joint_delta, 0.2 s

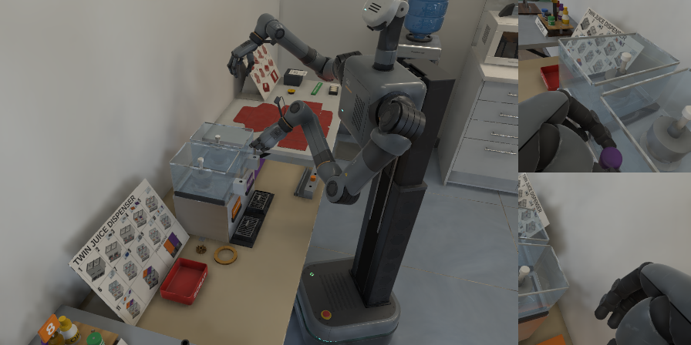R joints -11 63 40 130 76 -86 10, 450 -429 504, 9 1 -100, 98 18 9, 31, tips 16 23 123, 26 70 125, 6 71 124, -13 40 66. L joints 26 -1 -72 104 -22 -100 141, 431 -173 314, 41 -57 -72, -66 -72 20, 7, tips 17 -30 123, 25 -62 124, 6 -45 63, -14 -43 56. Torso joints 767. Base. Camera 644 1095 1115, -14 -79 -59, -99 17 1

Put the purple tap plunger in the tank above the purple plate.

R501501498499500501501501t500500500i500499500m500500500r500500500 L499501501501500500498493t506476492i498523490m500500500r500500500 B500500500
